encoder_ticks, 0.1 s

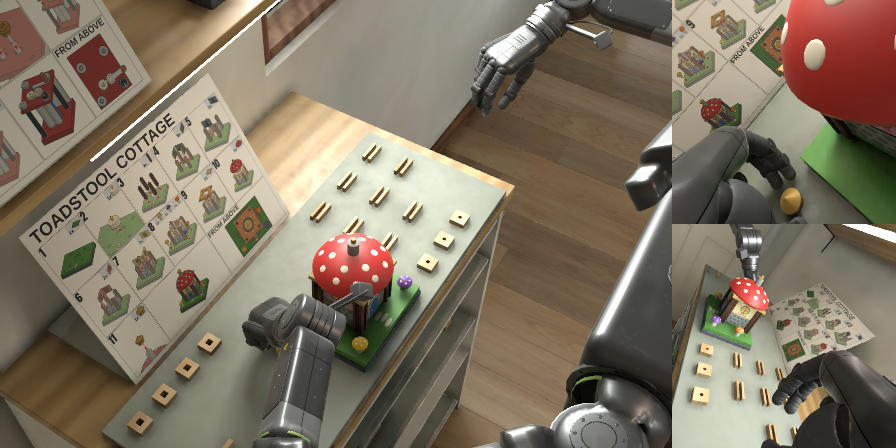R joints 99 88 -96 92 141 -67 -71, 407 -398 1042, 13 28 -95, 40 86 31, 32, tips 15 24 124, 24 71 125, 7 70 125, -10 41 66, -22 39 59. L joints 82 45 -97 109 48 -55 58, 496 129 888, 0 0 -100, -94 35 0, 34, tips 15 -22 124, 24 -71 125, 6 -72 125, -10 -41 66, -21 -39 60. Torso joints 308. Base. Camera 41 686 2014, 35 -55 -76, -84 -54 0
3170,3050,957,3098,3656,1285,1238,32,15,24,124,24,71,125,7,70,125,-10,41,66,-22,39,59,2984,2561,940,3284,2593,1425,2704,34,15,-22,124,24,-71,125,6,-72,125,-10,-41,66,-21,-39,60,308,0,0,2048

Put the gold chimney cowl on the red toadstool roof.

3170,3050,957,3097,3656,1284,1238,32,16,23,124,24,71,125,7,70,125,-10,40,65,-21,39,59,2983,2561,939,3284,2590,1426,2705,33,15,-23,124,24,-70,125,6,-70,125,-10,-41,67,-21,-39,60,308,0,0,2048
